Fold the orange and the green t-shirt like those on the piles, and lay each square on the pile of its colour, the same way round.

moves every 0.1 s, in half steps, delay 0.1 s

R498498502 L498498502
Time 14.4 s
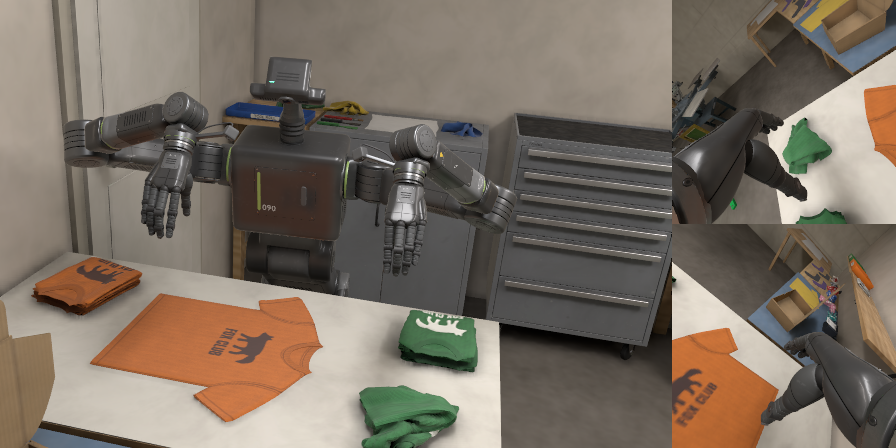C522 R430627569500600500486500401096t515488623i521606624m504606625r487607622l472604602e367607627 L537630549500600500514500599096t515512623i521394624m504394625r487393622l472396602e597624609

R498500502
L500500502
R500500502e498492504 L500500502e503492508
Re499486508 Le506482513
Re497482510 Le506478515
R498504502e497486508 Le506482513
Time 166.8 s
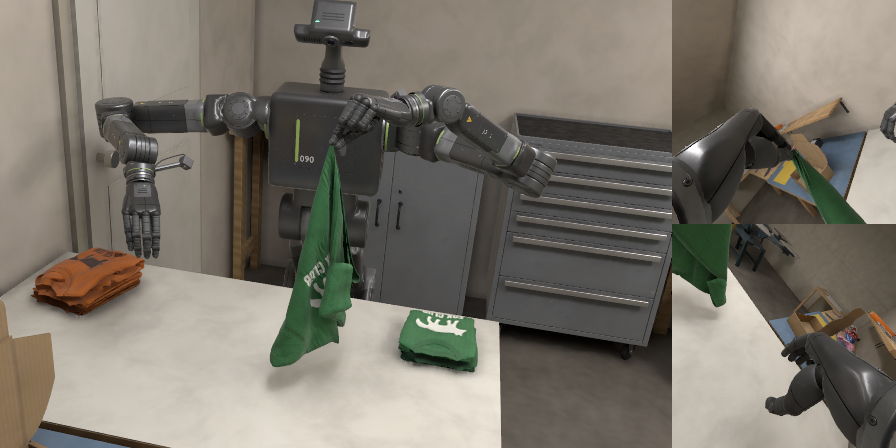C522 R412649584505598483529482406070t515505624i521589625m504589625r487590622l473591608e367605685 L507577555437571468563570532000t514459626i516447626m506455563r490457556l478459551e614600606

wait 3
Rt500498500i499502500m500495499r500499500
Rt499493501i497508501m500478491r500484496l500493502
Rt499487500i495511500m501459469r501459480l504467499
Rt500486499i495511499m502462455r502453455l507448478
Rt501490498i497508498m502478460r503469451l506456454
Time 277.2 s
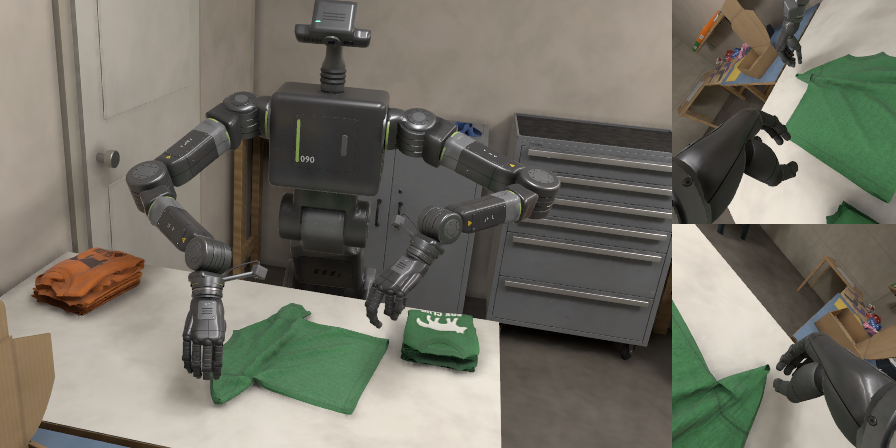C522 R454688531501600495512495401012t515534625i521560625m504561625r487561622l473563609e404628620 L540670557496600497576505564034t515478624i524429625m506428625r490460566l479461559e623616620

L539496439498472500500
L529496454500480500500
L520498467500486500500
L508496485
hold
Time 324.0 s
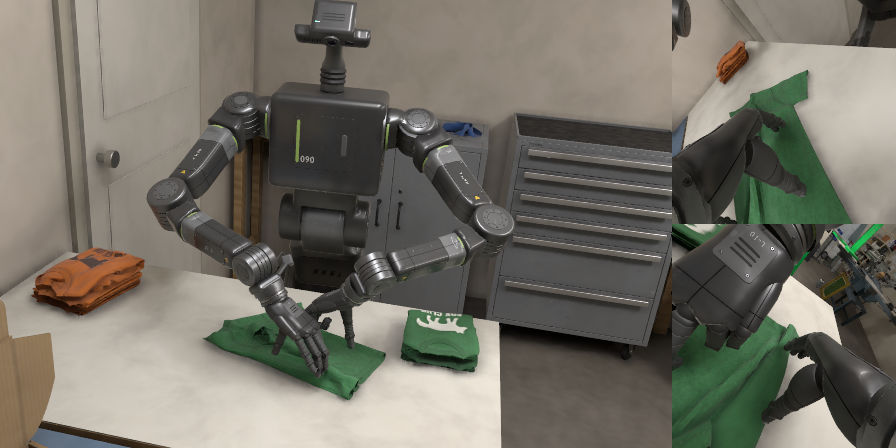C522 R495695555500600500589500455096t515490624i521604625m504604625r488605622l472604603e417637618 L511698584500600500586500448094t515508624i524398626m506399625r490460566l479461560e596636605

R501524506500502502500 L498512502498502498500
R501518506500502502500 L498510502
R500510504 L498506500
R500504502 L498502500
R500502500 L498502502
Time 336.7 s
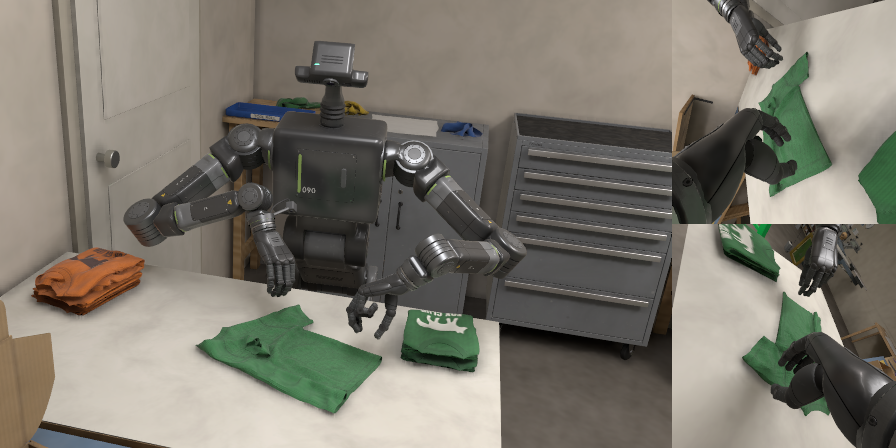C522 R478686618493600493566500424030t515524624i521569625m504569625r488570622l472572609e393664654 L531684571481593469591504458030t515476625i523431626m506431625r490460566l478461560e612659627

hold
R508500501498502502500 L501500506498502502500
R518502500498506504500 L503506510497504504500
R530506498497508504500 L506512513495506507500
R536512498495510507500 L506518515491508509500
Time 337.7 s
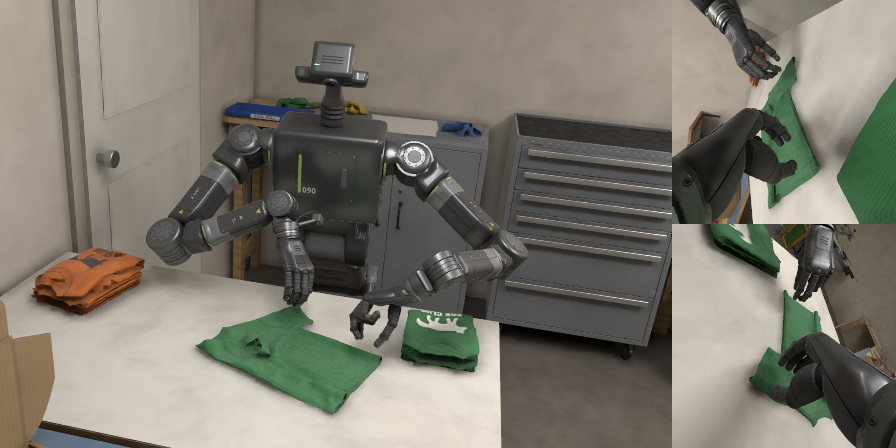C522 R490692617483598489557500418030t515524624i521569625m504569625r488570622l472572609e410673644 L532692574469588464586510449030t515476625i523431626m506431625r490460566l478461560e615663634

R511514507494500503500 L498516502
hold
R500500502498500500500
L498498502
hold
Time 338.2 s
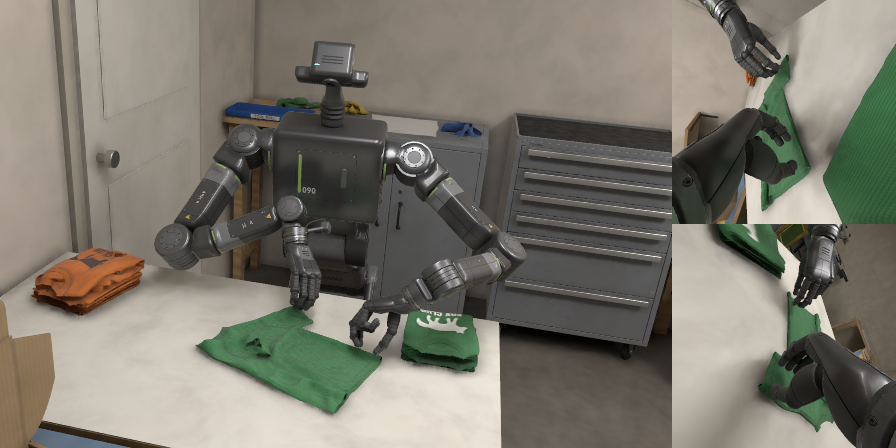C522 R493695618481597484556498417030t515524624i521569625m504569625r488570622l472572609e414675644 L532696574469588464585510449030t515476625i523431626m506431625r490460566l478461560e615664634

hold
hold
hold
L496498502
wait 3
R498504502 L498502500
R498516500 L496510500
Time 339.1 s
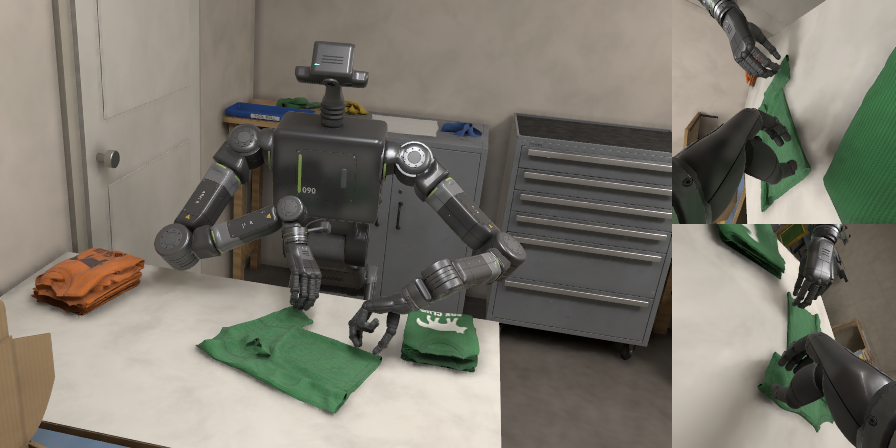C522 R493695617481597484557498418030t515524624i521569625m504569625r488570622l472572609e414675644 L532696574469588464585509449030t515476625i523431626m506431625r490460566l478461560e615664634

R498524500 L494518501
R496526500 L494520501498498502500
R496522500 L494516499
R498514500 L496510498
R498508500 L498504498
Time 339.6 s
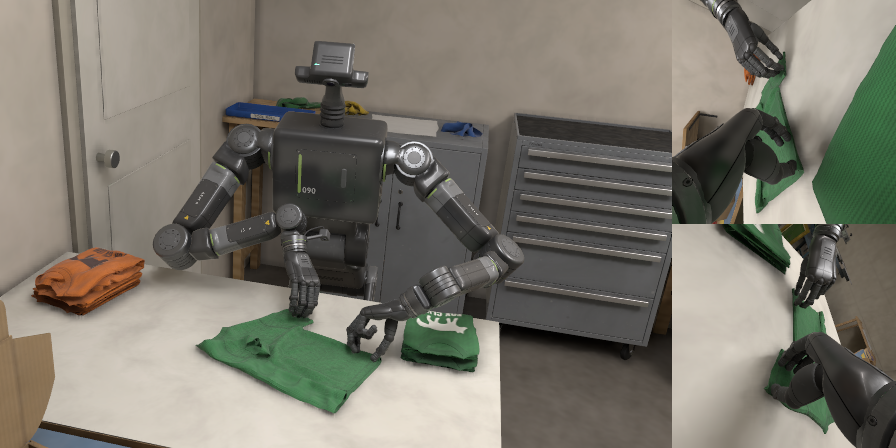C522 R492701617480597484557498418030t515524624i521569625m504569625r488570622l472572609e412677647 L531701574468587463586510450030t515476625i523431626m506431625r490460566l478461560e614667635

hold
Ri501501501 Li501500500
L498504500
hold
Lt501501500
hold
Ri501502500
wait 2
Rt501505500i500496500m500496500r500495500l500495500 Lt501495500i500505500m500505500
hold
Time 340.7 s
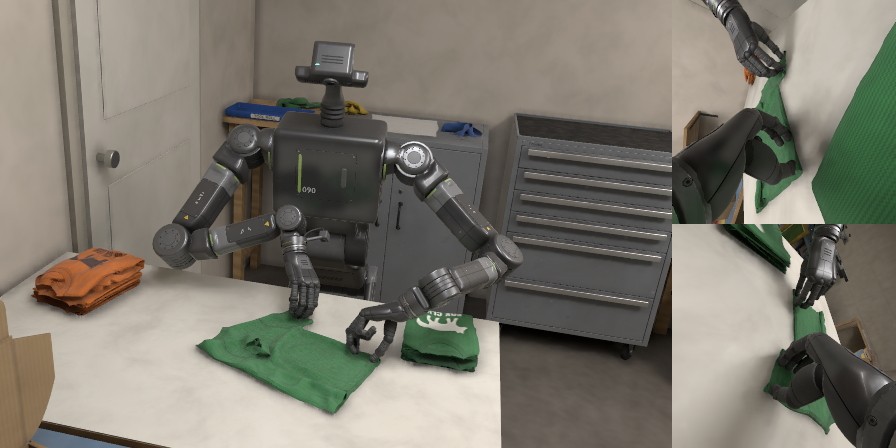C522 R492701617481597483556497418030t515524624i521569625m504569625r488570622l472572609e412677647 L531701574468587463586510450030t514476624i524431625m506431625r490460566l478461560e613667635

R498504500t500505500m500496500r500494500l500495500 Li500506500m500505500
Rt500505500i500495500m500496500r500494500l500495500 L500506500t500495500i500506500m500505500
Rt500505500i500495500m500496500r500495500l500495500 Li500506500m500505500
Rt501505500i500495500m500496500r500494500l500494500 Lt500496500i500502500m500505500
Rt501505500i500495500m500496500r500494500l501494500 Lt500496500m500505500
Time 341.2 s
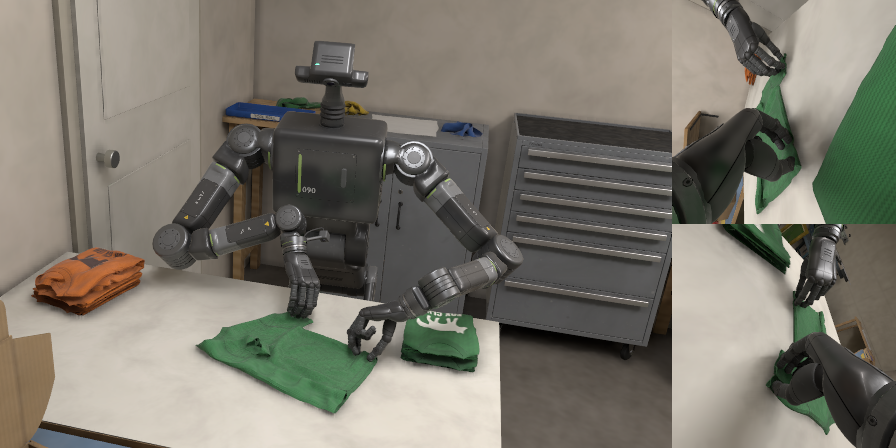C522 R492701617481597483557497418020t514530625i521564625m504564625r488562622l472565609e412677647 L530701574468587463586511450018t515470624i524436626m506438625r490460566l478461560e613667635

Rt501505500i500495500m500496500r500494500l501494500 Lt500495500i500500499m500505500
Rt500505500i500495500m500496500r500494500l500494500 Lm500505500
R498506502t500505500i500494500m500495500r500494500l500495500 L500504500t500495500m500505500
Rt500505500i500494500r500494500l500495500 L500504500t500495500m500505500
Rt500506499i500493499m500495500r500495499l500494500 Lt500495500i501500500m500505500
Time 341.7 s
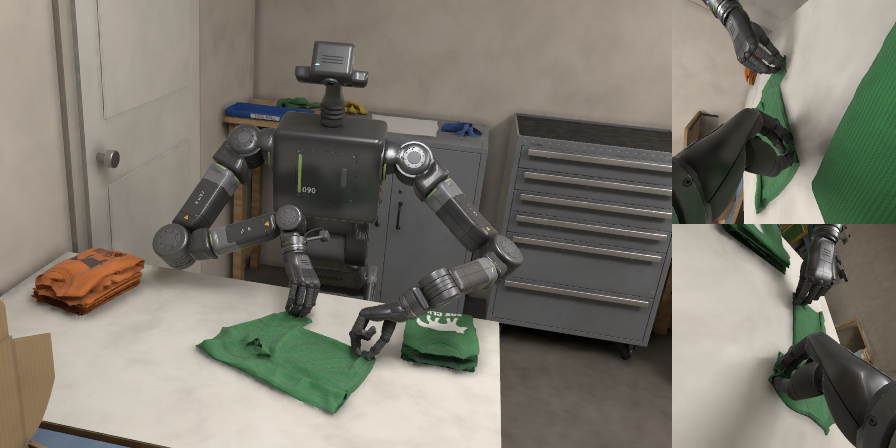C522 R492701617481597483557497418007t515536625i521558626m504558625r488553622l472556609e412677647 L531701574468587463586511450008t515464625i523436625m506445625r490460566l478461560e613667635

R496506502t500507500i500499499m500495500 L500506500t500494500m500506500
Rt501507499m500495500 Lt500493499m500506499
Rt501504499m500494499r500499500 Lt501492499
Rt501502499m500493499 Lt501490497i500503500m499507497r500500499
R498504502t502516494i500492497m501495497r500501500 Lt502477491i499509498m498513493r500500497l501499498
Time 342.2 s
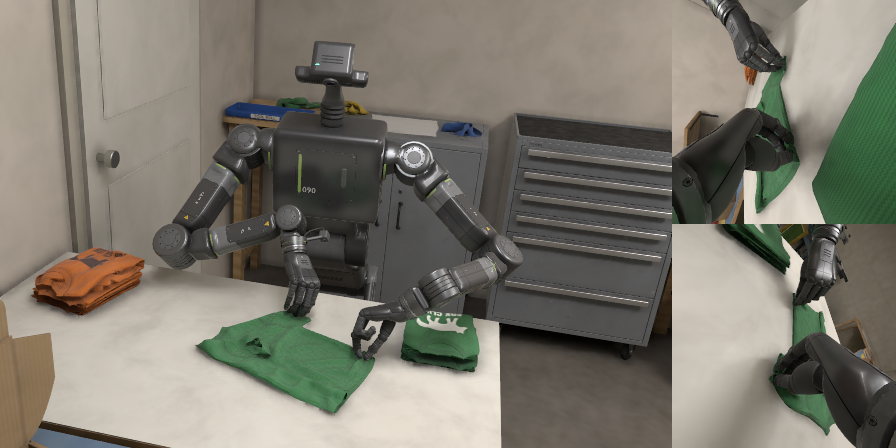C522 R492701617481597483557497418000t514540626i521557626m503553626r488547621l472549609e412677647 L530701574468587463586511450004t515462626i524436625m507448627r490460566l478461560e613667635

Rt504528488i499486495m501493496r500501500 Lt504466483i498515495m497519488
Rt505538481i499481492m501491494 Lt504465481i498515494m498521487r500500497l501499497
R498506500 Lt503470483m500518488r500500497
Lr500500497l500500498
R498506502 Lr500500497l500500498
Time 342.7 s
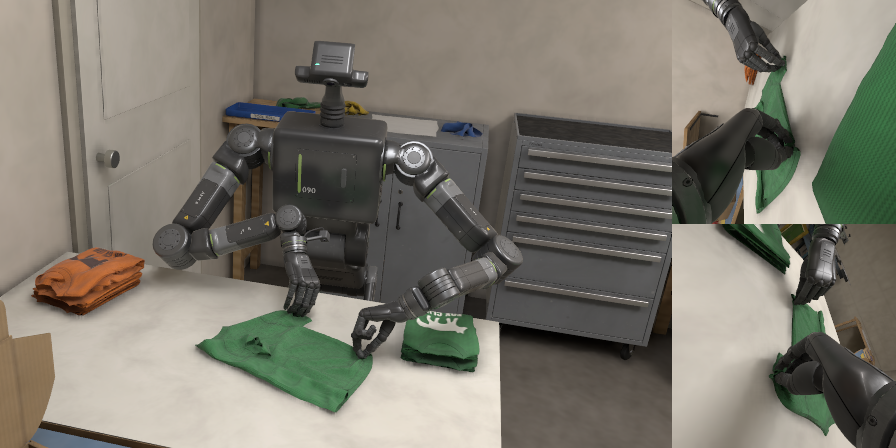C522 R492701617481597483556497418000t515544624i523556626m502551625r488548621l472549609e412677647 L530701574468587463586511450000t518453623i523439624m506451626r490460563l479460557e613667635

Lr500500497l500500498
Rr500499500 Ll500499498
Lr500499497l500499498
R500504504 Ll500499498
Ll500499498
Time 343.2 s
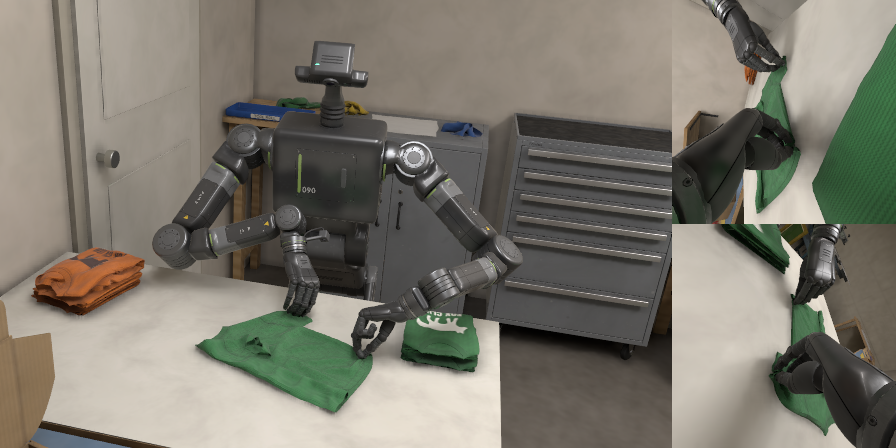C522 R492701617481597483556497418000t515545624i524556626m502551625r488547621l472549609e412677647 L530701574468587463586510450000t518453623i523439624m506451626r490460559l479459553e613667635

R500506502502500502500 L500506500r500499498l500499498
R498506502
Lr499499499
Lr499498499
hold
Lr500499500
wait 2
R498498502504500500500 L502502500503500496500
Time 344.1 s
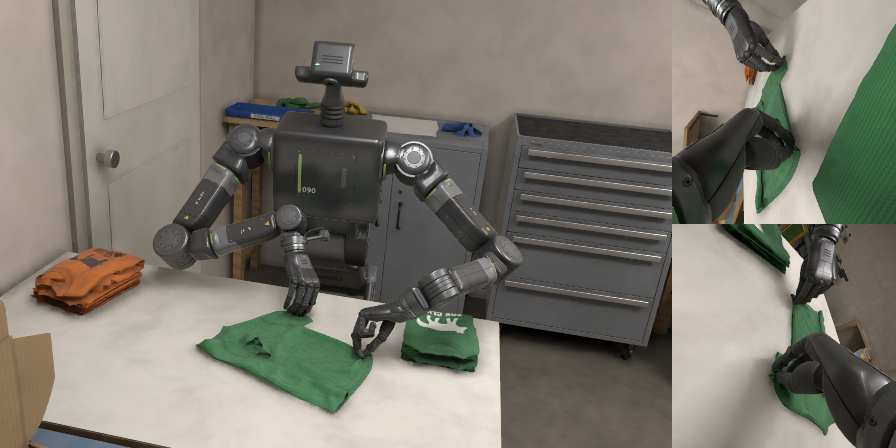C522 R492701617481597483556497417000t515545624i524556626m502551625r488547621l472549609e412677647 L530701573468587463586510450000t518453623i523439624m506451626r490457556l478458551e613667635

R498490500508500497500 L502498500505500495500
R498478496511500495500 L502494500507500495500
R495468495513500492500t504531483 L502488500509500493500
R493462495513500492500 L502482500511498493500
R491462493515500492500 L500480500511498493500
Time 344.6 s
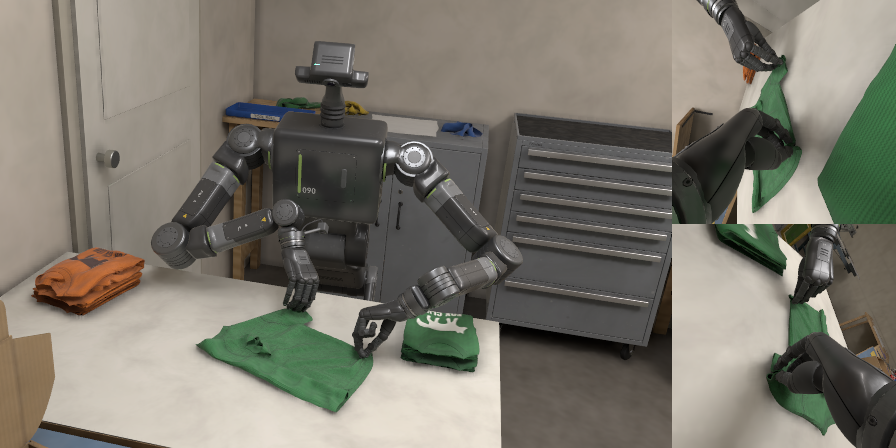C522 R492696616485598492556502417000t515546624i524556626m502551625r488547621l472549609e411675645 L531700573472591469586510450000t518453623i524439624m506451626r490457556l478458551e612666633

R491462489517500490500 L498480498511498493500m498517489
R490464485517500490500 L496482497511498493500m498514491
R488464481515500490500 L495484495511498495500t503476486m499505498
R486468482515500490500 L493486493511498495500
R486472482513500492500 L493486493509496495500
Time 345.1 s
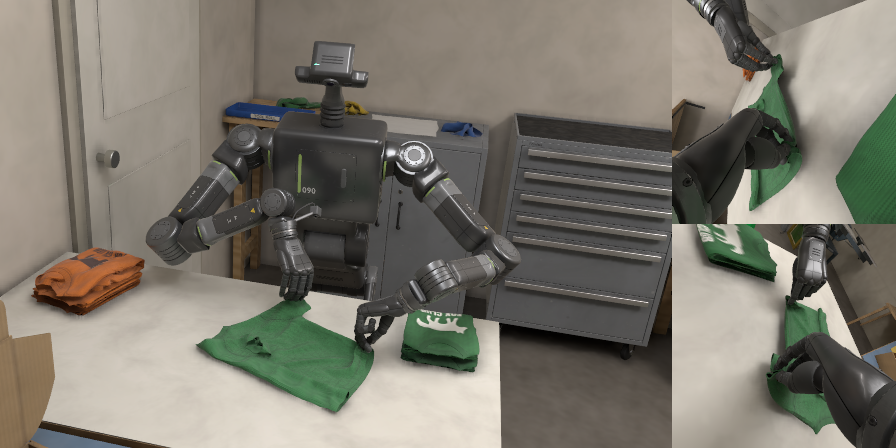C522 R490687613493600506557509418000t515546624i524556626m502551625r488547621l472549609e409671643 L531696572477595478588510453000t516448621i524437625m505463619r490457556l478458551e609663628

R488478483511500495500 L493488493507498495500
R490482487507500495500 L495490495506498497500m499504497
R493488491505500495500 L496494497506498497500
R496492497 L496496500
R498496500
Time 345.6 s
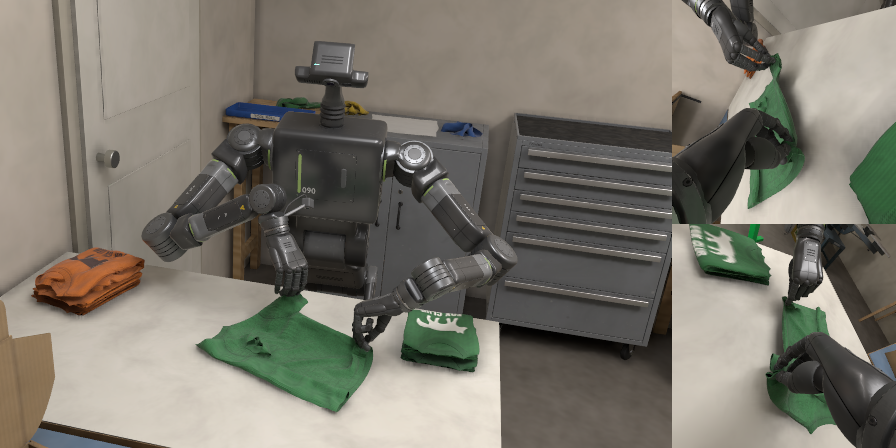C522 R488683609498599514557513419000t515546624i524556626m502551625r488547621l472549609e407668641 L530694571481597484589510456000t516448621i524437625m505464619r490457556l478458551e606662623

hold
hold
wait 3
R496494497504500498500 L498496498502500500500
R493488491505500495500 L498492496504500498500
R488482481509500495500 L495488493506498497500
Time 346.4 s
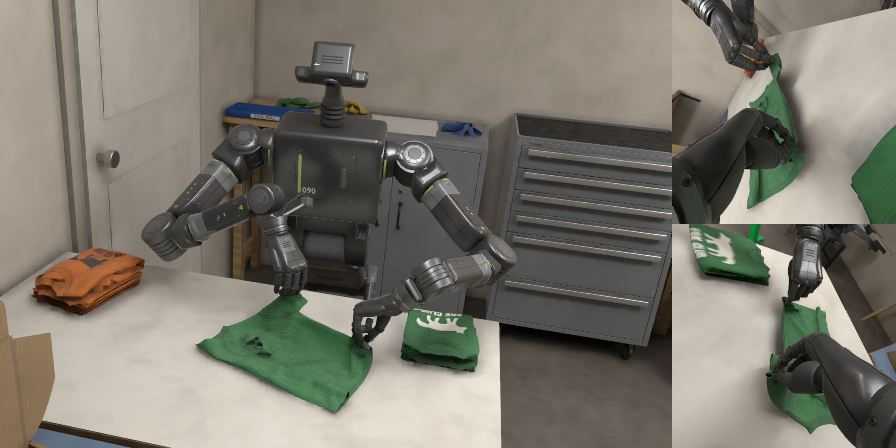C522 R487682609498599515558513419000t515546624i524556626m502551625r488547621l472549609e407668641 L530694571481597484589510456000t516448621i524437625m505464619r490457556l478458551e606662623

R483478478511500493500 L491486491507498495500
R481476472515500490500 L491488489511498495500
R478478468517500490500 L490488487511496495500
R476484467517500490500 L490490485513496494500
R476488465517500490500 L490492485513496492500
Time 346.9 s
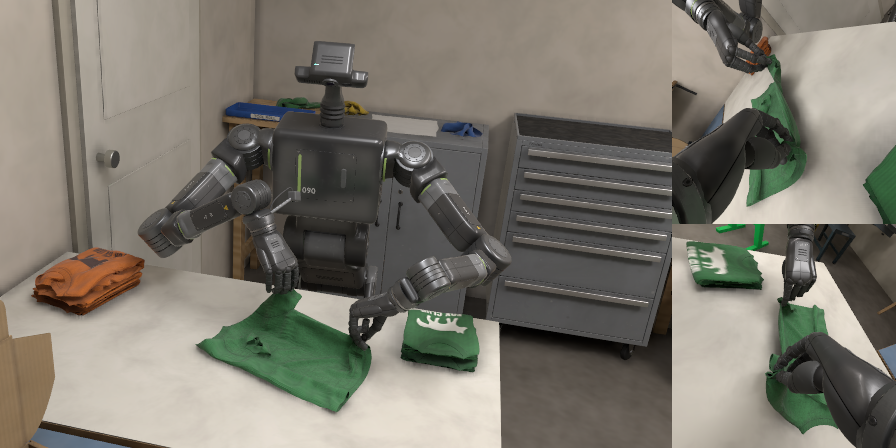C522 R483677602506596528559519421000t515546624i524556626m502551625r488547621l472549609e406665640 L528691567486599493591510459000t516448621i524437625m505464619r490457556l478458551e601660618

R476490465517502490500 L488494485511496493500
R477492462517502488500 L488494485511496493500
R477496462517500490500 L490494485511498493500
R475498463517500490500 L490496485513498492500
R476502465517500490500 L490498485513496492500
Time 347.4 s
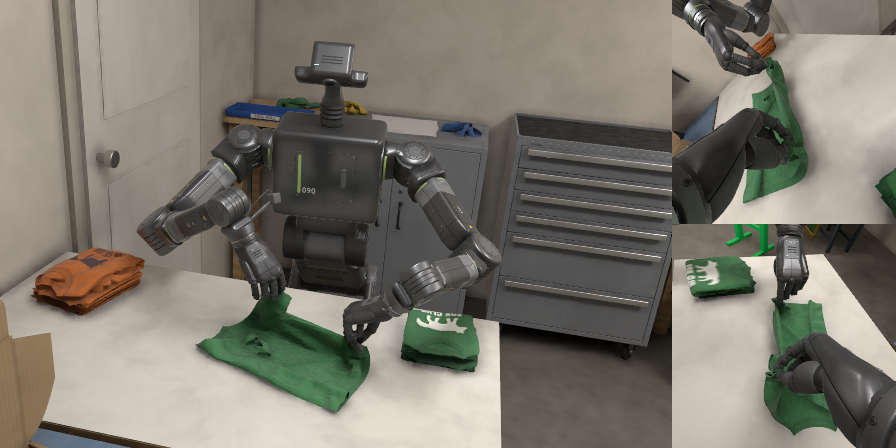C522 R478675593514590541560525424000t515546624i524556626m502551625r488547621l472549609e405663639 L526690564492600503592509462000t516448621i524437625m505464619r490457556l478458551e593657612

R478506464517500490500 L488500485511496491500
R478510464517500490500 L490502487511498491500
R478514466515500490500 L490504487511498493500
R478516468517500490500 L490506487511496493500
R480518468517500490500 L490506487511496493500
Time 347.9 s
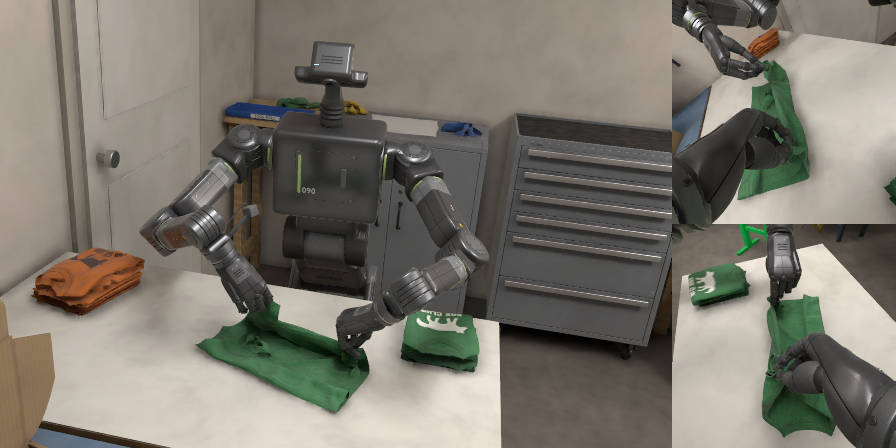C522 R471678583523579556563531429000t515546624i524556626m502551625r488547621l472549609e408661636 L523691560499599515594506466000t516448621i524437625m505464619r490457556l478458551e584654607

R480524470517500490500 L492506487513496490500
R483526474517500490500 L492508487511498491500
R483526476515500490500m503491495 L493508491509498493500
R488524481513500492500 L495508495509498495500
R490518487509500495500 L498506496507498495500
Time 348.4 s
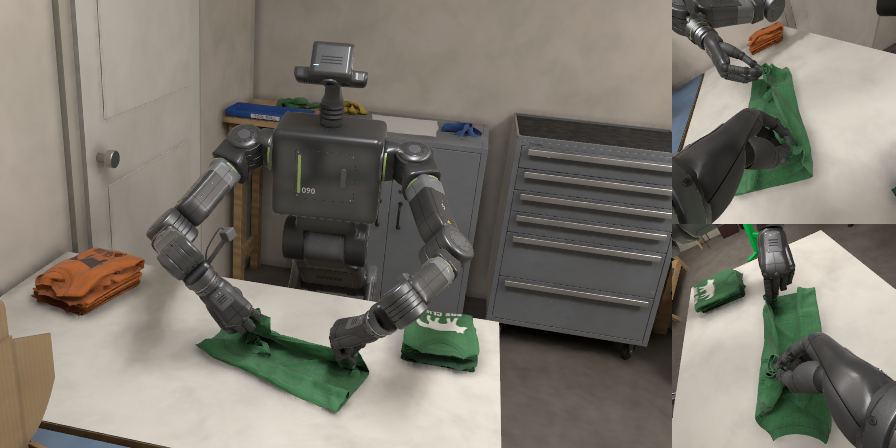C522 R467683577530568567567535434000t515547624i524556626m503551625r488547621l472549609e413660632 L521693557505597525595503469000t516448621i524437625m505464619r490457556l478458551e574650603

R495512493506500497500 L498502498503498496500
L498500500
hold
R500498502500500500500
hold
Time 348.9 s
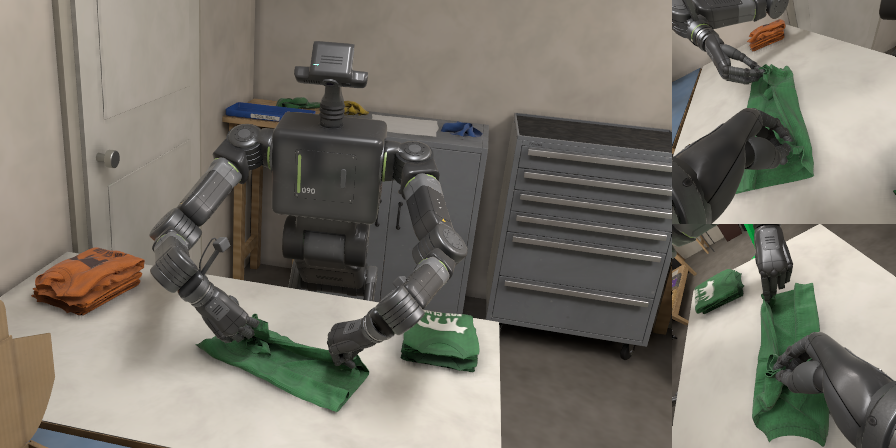C522 R466686574531564570567537436000t516547624i525557626m504552626r488547621l472549609e416660630 L521695556508596529595501470000t516448621i524437625m505464619r490457556l478458551e570649601

hold
hold
hold
R502498502 L502498504
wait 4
R498500500 L498498498500500502500
R498502496 L498500496498500502500
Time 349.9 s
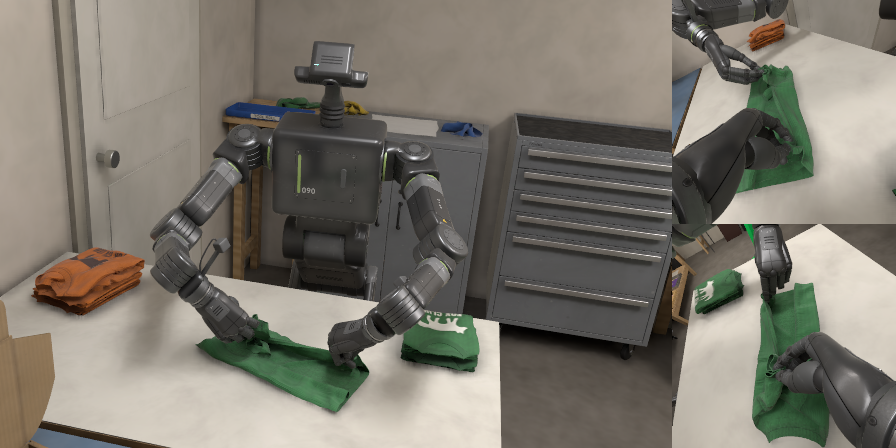C522 R466686574531564570567537436000t516547624i525557626m504552626r488547621l472549609e416660630 L521695556508596528595501470000t516448621i524437625m505464619r490457556l478458551e570649602

R495504495 L495500495496500502500
R497504494 L495502495496500502500
R498502498
L498498500
hold
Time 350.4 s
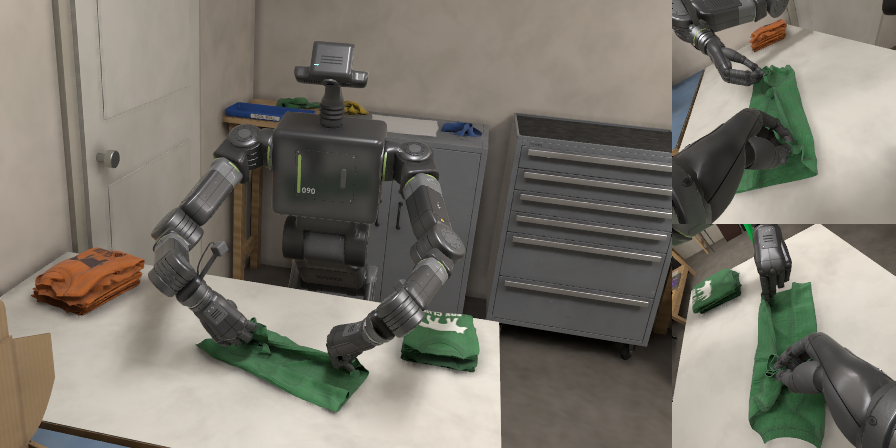C522 R465688573531564570568537436000t516547624i525557626m504552626r488547621l472549609e417659629 L520696554506596527595503470000t516448621i524437625m505464619r490457556l478458551e569648601

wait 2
Rt503526486i495483492m500492495r500502501l500502500 Lt502482489i497514495m500500499r500500501l500500501
Rt501507495i496495496m500503498r499511501l499509501 Lt500500498i498505498m501488503r500501502
R500498502t500484500i498509499m500514500r499521501l499520501 Lt499523503i499495500m503471507r500501505l501501504
Rt500476501i498513499m500518500r500521500l500521500 Lt499529504i500492501m503467507r500502505l501502505
Rt500472502i498514500m500515500l501515499 Lt498532504i500491501m501473506r500501504
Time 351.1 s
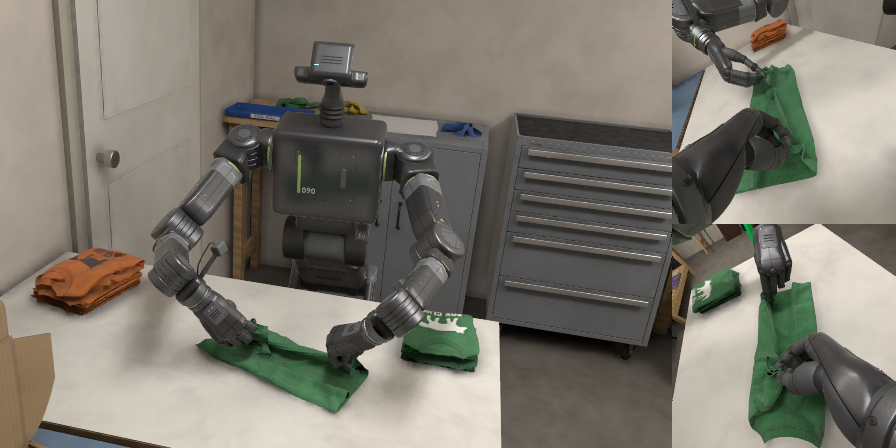C522 R465688573531564570568537436000t515546622i522559625m504557625r487557622l471558610e417659629 L520695554506596527595503470000t517450620i524436625m505457619r490458558l478458552e568648601

Rt500484501i499509500r501507499 Lt499517501i500495500m499488500
Rt500495500i500502500l501503499 Lt500505500m499496500r500500502l500500502
Lr500500502
Lr500500502l500500502
Lr500500502
hold
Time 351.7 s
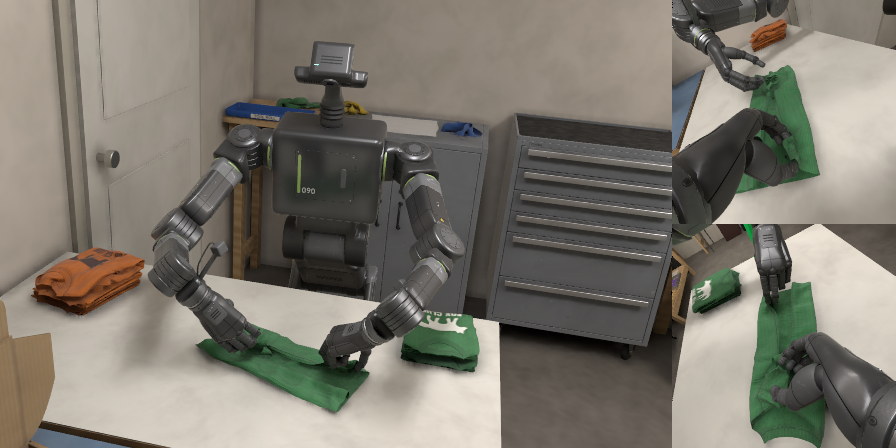C522 R465688573531564570568537436035t515522624i521571625m504572625r488572621l472574609e417659629 L520695554506596527595503470035t515478624i524428625m506429625r490459563l478460558e568648601

hold
Lr500501501l501501501
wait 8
R498500498496500502500 L498498500498500502500
R495504493493500505500 L495500495494500503500
R490506485489500505500 L493500491490500503500
R488506481485500508500 L490500487488500503500
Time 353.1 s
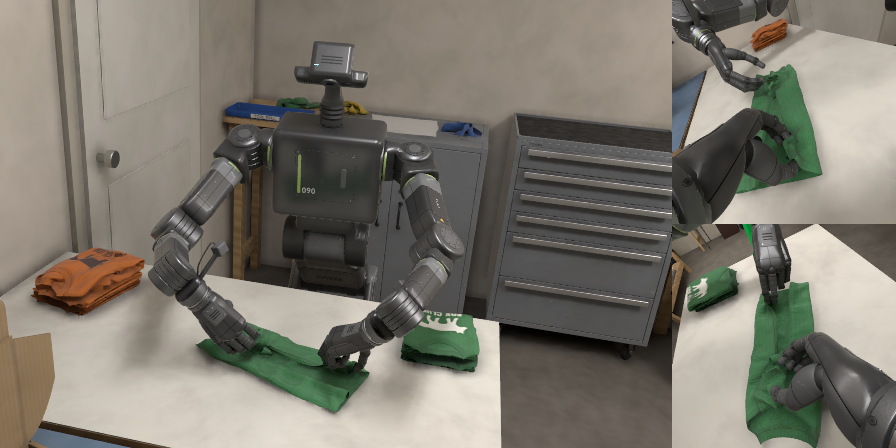C522 R464689571530567568567536435035t515522624i521571625m504572625r488572621l473574609e417659629 L519696553505597524595503470034t515478624i524428625m506429625r490460566l479461560e568648601

R487504479483500510500 L490498485486500504500
R487500479481500512500 L490496485486502504500
R487496479479500513500 L490496485486502504500
R488494481479500513500 L488496485487500506500
R490492481479500511500 L490492485485500506500
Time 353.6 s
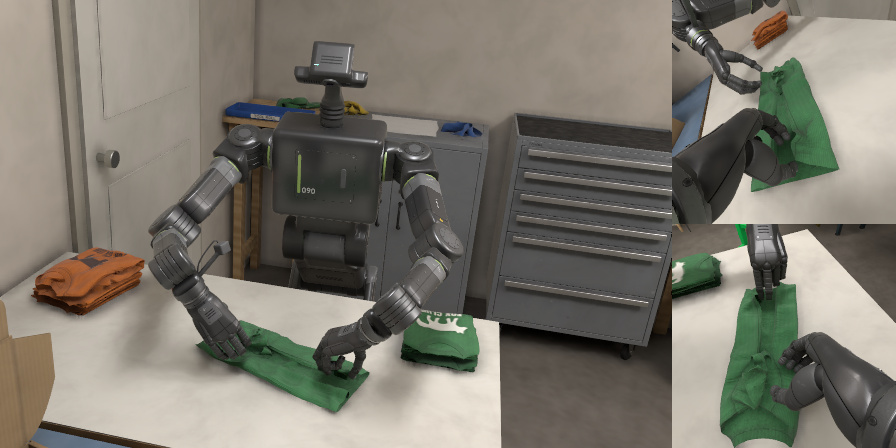C522 R461690565523579556563532430035t515522624i521571625m504572625r488572621l473574609e415657628 L516696548501599513595503469034t515478624i524428625m506429626r490460566l479461560e568648601

R490490481479500511500 L492488487485500506500
R490486487479500511500 L493486491487498506500
R491484495479500511500 L496486497489498505500
R490480503479500509500e473498513 L502480500491498505500
R489476505479500507500e468498518 L508474501493496505500
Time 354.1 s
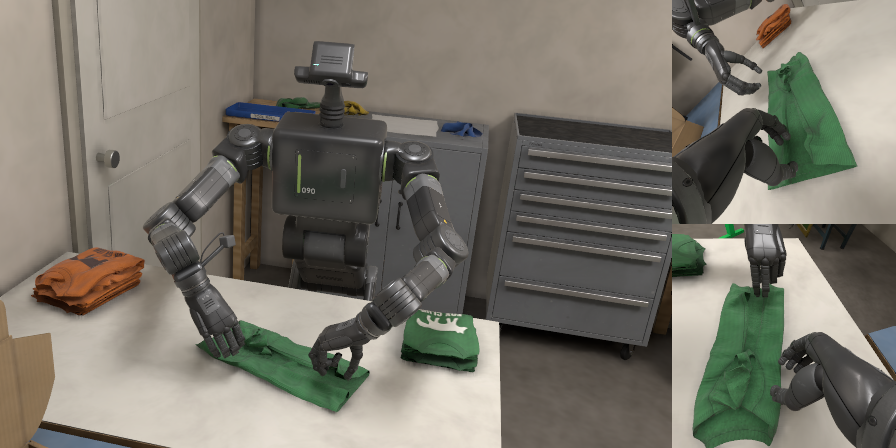C522 R458688561515590540561524424035t515522624i521571625m504572625r488572621l473574609e412656630 L514693544496600501595504470034t515478624i524428625m506429626r490460566l479461560e571649602

R487472508480500504500 L510468503494494503500e529494503
R487472510480500504500 L515466504496494502500e529490503
R487468510482498504500 L516464502496494502500
R489468509484498504500 L516466502496496502500
R491470507486500504500 L516466502496496502500
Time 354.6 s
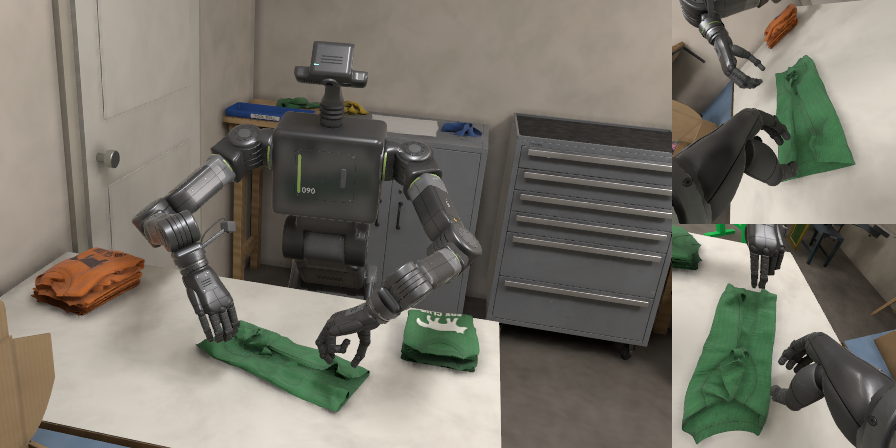C522 R454681562510597524561513422035t515522624i521571625m504572625r488572621l473574609e404656635 L517685544494600496596505474034t515478624i524428625m506429626r490460566l479461560e578648603

R491472507486500504500 L518466502
R491474507488500503500 L519470504498496502500
R493476507490500501500 L515474504
R495482507494500501500 L513482505498498502500
R495486505496500500500 L508486501
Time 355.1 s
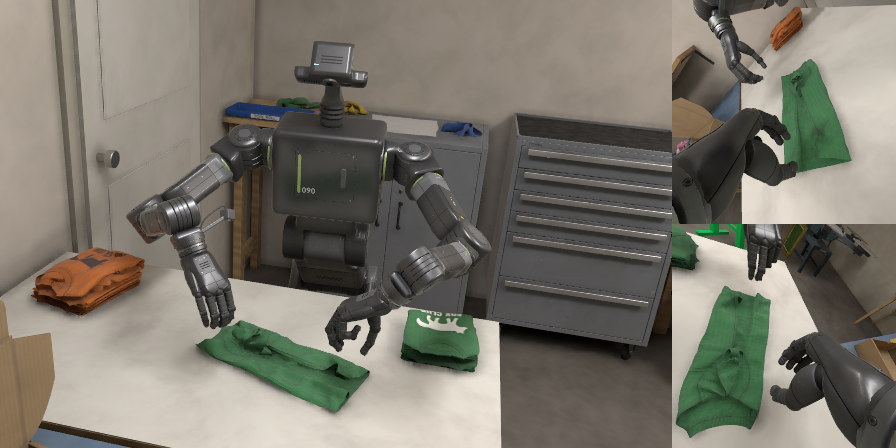C522 R452675563508599513560506420035t515522624i521571625m504572625r488572621l473574609e400655638 L521678544492600494597506477034t515478624i524428625m506429626r490460566l479461560e584647604

L504492502
R500496502
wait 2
Rt504502501i500504501m500500501
Rt527514498i501521500m500511503r499505501l500501500
Rt547535486i503544492m500542502r498522502l497510499
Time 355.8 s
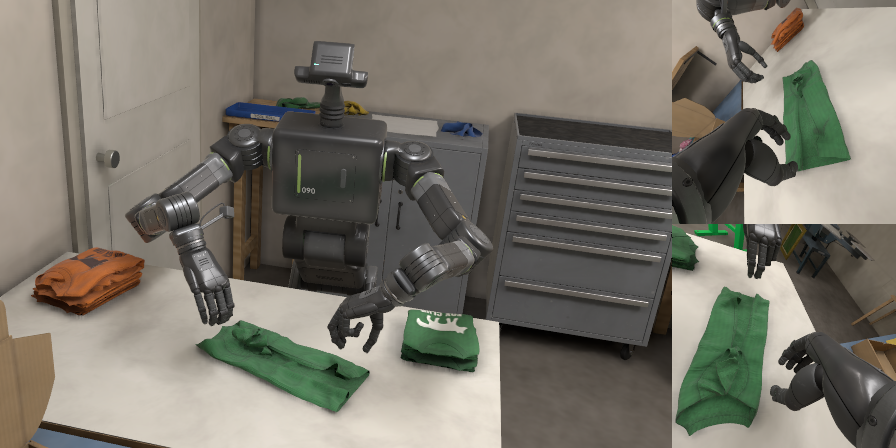C522 R451674563508599512560505420035t516522624i521572625m504572625r488572621l473574609e399654639 L522677544492599494597507477034t515478624i524428625m506429626r490460566l479461560e585647604

Rt548554469i505560478m500563490r497544496l492527494
Rt523562457i504547476m501560480r496557483l489540483
Rt493553460i502524484m501541476r497545480l492534482
Rt488530477i501508493
Rt493511490i501507493m500510491r499510491l498508493
